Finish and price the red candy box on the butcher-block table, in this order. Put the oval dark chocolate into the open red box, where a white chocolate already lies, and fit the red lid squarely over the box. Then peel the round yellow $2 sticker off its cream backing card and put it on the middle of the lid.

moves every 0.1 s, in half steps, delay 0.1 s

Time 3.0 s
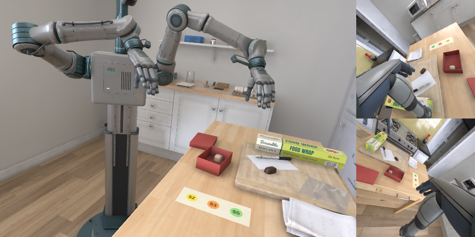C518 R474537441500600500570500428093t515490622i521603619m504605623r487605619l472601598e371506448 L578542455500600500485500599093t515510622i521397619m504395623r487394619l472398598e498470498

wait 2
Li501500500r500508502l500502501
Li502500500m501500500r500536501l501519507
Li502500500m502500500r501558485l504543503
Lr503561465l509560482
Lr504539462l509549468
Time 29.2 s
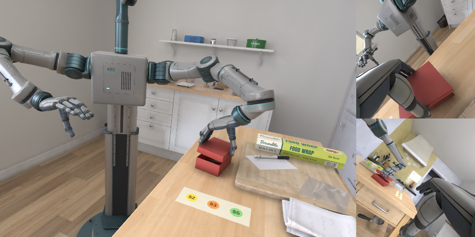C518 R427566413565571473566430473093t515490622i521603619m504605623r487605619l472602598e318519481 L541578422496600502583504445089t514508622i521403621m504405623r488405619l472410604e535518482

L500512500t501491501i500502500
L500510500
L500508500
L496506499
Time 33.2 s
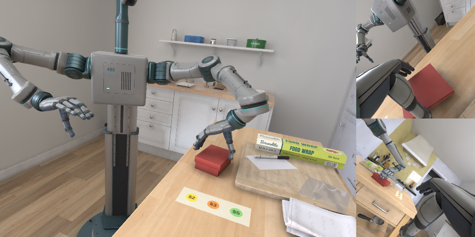C518 R427566413565571473566430473093t515490622i521603619m504605623r487605619l472602598e318519481 L540581422503600501583498445093t515512621i521393617m503392621r487391618l472396597e536517484

L500456500
L500474500
L500492500
hold
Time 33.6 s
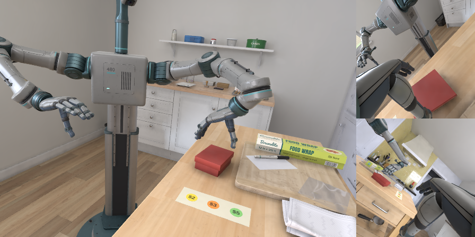C518 R427566413565571473566430473093t515490622i521603619m504605623r487605619l472602598e318519481 L539572422503600501583498445093t515512621i521393617m503392621r487391618l472396597e536513485

hold
hold
Li499501501m500506501r500501500
Lt500499500i497502501m500529500r500518504l500504502
Lt500498501i495503501m501556487r501550497l502528508
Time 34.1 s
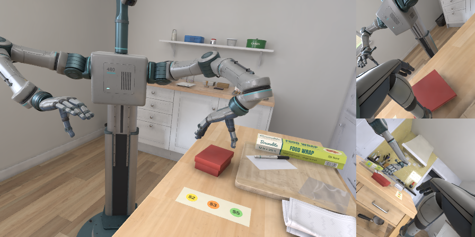C518 R427566413565571473566430473093t515490622i521603619m504605623r487605619l472602598e318519481 L539572422503600501583498445093t515512621i521393617m503393621r487392618l472396597e536513485

Lm502560470r502565477l506558496
Lm503540472r504557457l509562477
Li499501500r503529467l508542471
Lm501506492r501509484
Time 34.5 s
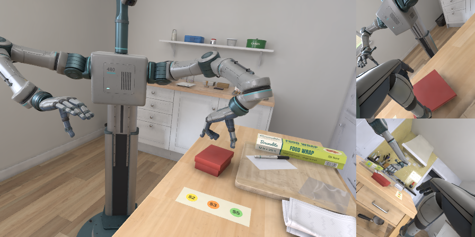C518 R427566413565571473566430473093t515490622i521603619m504605623r487605619l472602598e318519481 L539572422503600501583498445068t515510622i516396618m506459595r490464591l479458589e536513485

Lm500504493r500501497l502504492
L500500500500498500500t500494500i499505502r500501495l502502493
L497500496500484498500t500488500i499513503
L497500490500470498500t500488500i499519496
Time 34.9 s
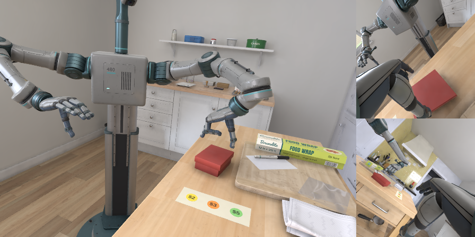C518 R427566413565571473566430473093t515490622i521603619m504605623r487605619l472602598e318519481 L539572422503600501584498445064t515509622i516398619m506464588r491468582l481467575e536513485

L496498488502462498500t500490499i500508501
L494498489502462498500t500490492i500507494
L494500489499462496500t501489486i502510486
L497500490499462496500t501489486
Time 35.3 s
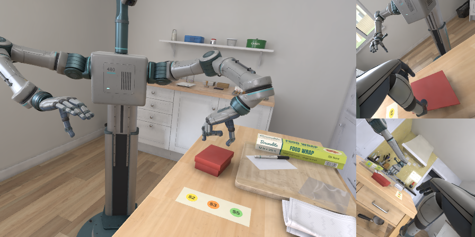C518 R427566413565571473566430473093t515490622i521603619m504605623r487605619l472602598e318519481 L538572419505600503596497472038t515492618i515414618m506464587r491468579l481468571e537512487

L495498491500462498500t501494494i501505493
L494500489500464498500t500492497i500504500m500500498r500501498l501500499
L496500488502464498500t500496498i500500499m500499500r500501499l501500500
L494498489502462498500t500492497i501506497m500500498r500501498l501500499
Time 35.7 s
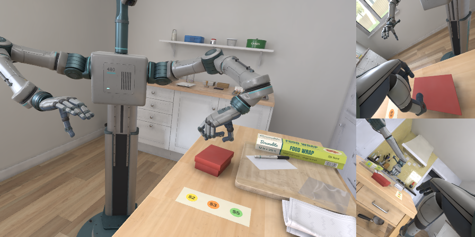C518 R428566413565571473566430473093t515490622i521603619m504605623r487605619l472602598e318519481 L537572417506600505600494500023t516482608i516424608m506464586r491469578l482468570e540510491

L494500489502462498500t501486496i502514493m501502496r500501496l501501496
L494500489500462498500t500501499i500499499m500500501r500499500l500500501
L496500488500462500500r500499501
L496498488502462500500l500499502e509496521
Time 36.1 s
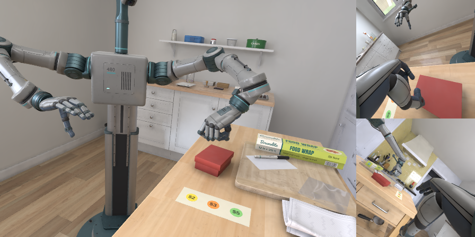C518 R427566413565571473566430473093t515490622i521603619m504605623r487605619l472602598e318519481 L536572415506600508597492525009t516472605i518432603m506465584r491469576l482469568e541508495

L494500487502464498500l501499501
L494500487502464498500
L494500489502462500500
L494498487502462500500
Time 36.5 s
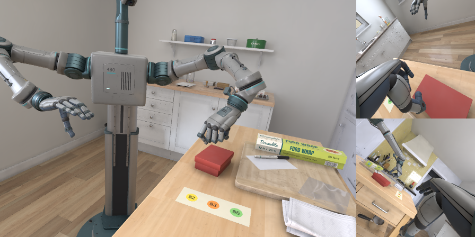C518 R427566413565571473566430473093t515490622i521603619m504605623r487605619l472602598e318519481 L535572412504599511583491554022t516480605i517424605m506464587r491468578l482468570e542506499

L496500486502464500500
L496500486502462500500
L494500487502462500500
L494500487502462498500
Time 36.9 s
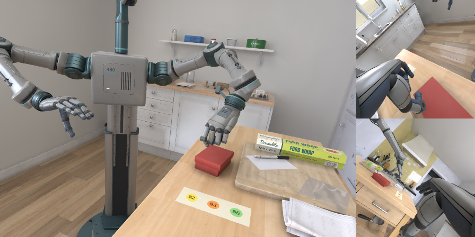C518 R428566413565571473566430473093t515490622i521603619m504605623r487605619l472602598e318519481 L534572409500599514565489576022t516480605i517424605m506464587r491468578l482468570e542502501

L494500485502462498500
L494500485502462500500
L494500485502464502500
L494500485502464502500
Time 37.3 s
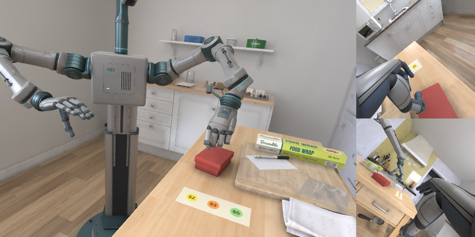C518 R427566413565571473566430473093t515490622i521603619m504605623r487605619l472602598e318519481 L532572406496599515540488591022t516480605i517424605m506464587r491468578l482468570e539497502

L494502485502462500500
L493500483502462500500
L493500481502462500500
L491502483504462501500
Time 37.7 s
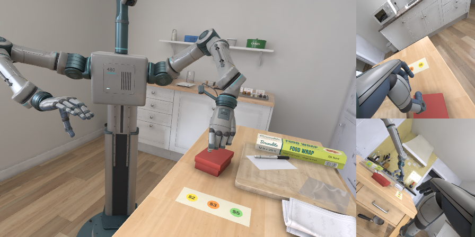C518 R427566413565571473566430473093t515490622i521603619m504605623r487605619l472602598e318519481 L531572402491598515513486598022t516480605i517424605m506464587r491468578l482468570e533491499

L491502481502462502500
L493502479502462502500
L491500479502462502500
L491502477502462500500
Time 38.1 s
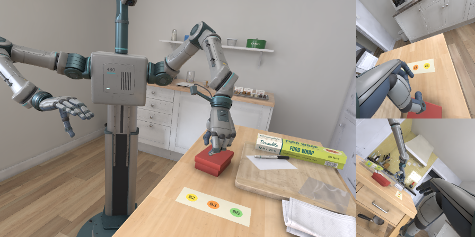C518 R428566413565571473566430473093t515490622i521603619m504605623r487605619l472602598e317519481 L529572398485598514485484598022t516480605i517424605m506464587r491468578l482468570e524486494

L490504473502462500500
L488504471502464502500
L488502471500464502500
L488502471500462502500
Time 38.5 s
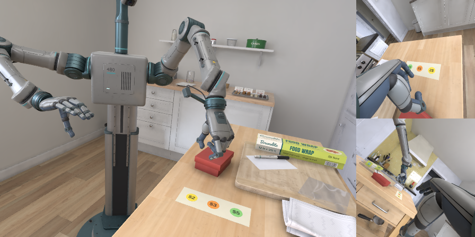C518 R427566413565571473566430473093t515490622i521603619m504605623r487605619l472602598e318519481 L526573393481598511462482591022t516480605i517424605m506464587r491468578l482468570e511483486

L488502471500462502500
L486504472500462502500
L488504471500464502500
L488506471500462502500
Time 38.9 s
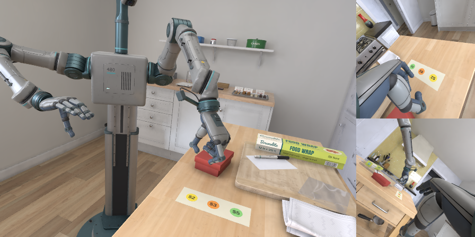C518 R427566413565571473566430473093t515490622i521603619m504605623r487605619l472602598e318519481 L523574386477597505435481574022t516480605i517424605m506464587r491468578l482468570e499485479

L488510471500462502500
L486512472500462502500
L486518472500462502500
L488528471500464502500
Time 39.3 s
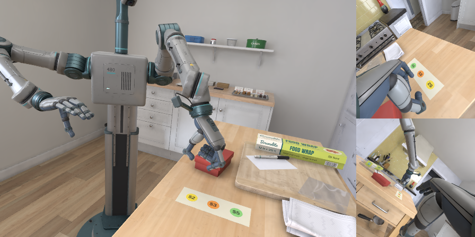C518 R427566413565571473566430473093t515490622i521603619m504605623r487605619l472602598e318519481 L520576379474597498417479552022t516480605i517424605m506464587r491468578l482468570e489491472

L490548475500470502500
L493562483498476502500
L497558490
L499546496500496500500
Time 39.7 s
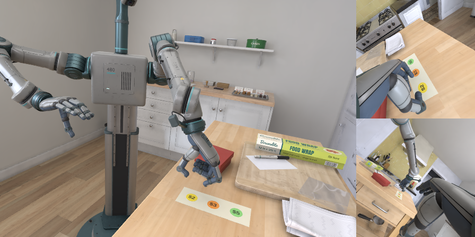C518 R427566413565571473566430473093t515490622i521603619m504605623r487605619l472602598e318519481 L518587374473596493409477534022t516480605i517424605m506464587r491468578l482468570e485501465

L500524502
L500508502
hold
hold
Lt505514509
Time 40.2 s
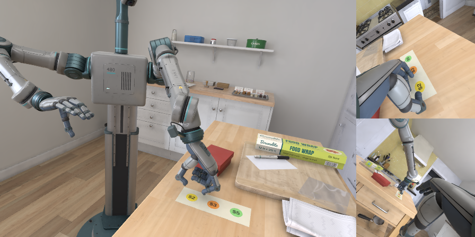C518 R427566413565571473566430473093t515490622i521603619m504605623r487605619l472602598e318519481 L518591374474596493408477533022t516480605i517424605m506464587r491468578l482468570e484505464

Lt505516509
Lt504515508
Lt499510505
Lt498507504
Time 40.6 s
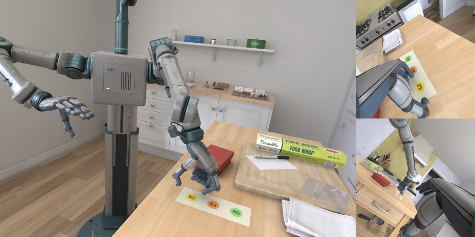C518 R427566413565571473566430473093t515490622i521603619m504605623r487605619l472602598e317519481 L518591374474596493408477533037t521496615i517424605m506464587r491468578l482468570e484505464

Lt498506504
Lt497506503
Lt497506503
Lt498507502
Lt499506501
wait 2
L500502500
L498506500
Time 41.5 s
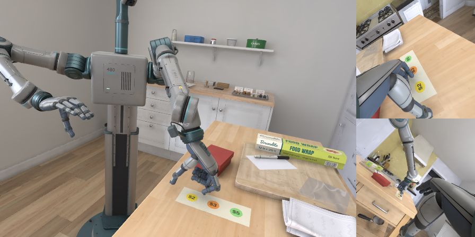C518 R427566413565571473566430473093t515490622i521603619m504605623r487605619l472602598e318519481 L518591374474596493408477533053t516511621i517424605m506464587r491468578l482468570e484505464

L496510503
L496512503
L496510503
L496510503
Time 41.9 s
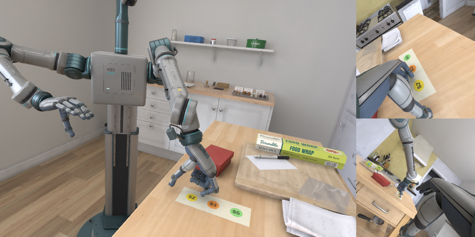C518 R427566413565571473566430473093t515490622i521603619m504605623r487605619l472602598e317519481 L517593375474596493408477533053t516511621i517424605m506464587r491468578l482468570e484505463

L498512502
L500512502
L500512500
L500512500
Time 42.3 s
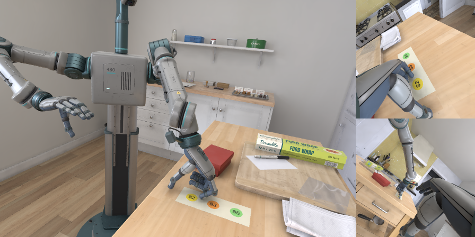C518 R427566413565571473566430473093t515490622i521603619m504605623r487605619l472602598e318519481 L517595375474596493408478533053t516511621i517424605m506464587r491468578l482468570e484506463

L500512500
L498500500
L498498500
hold
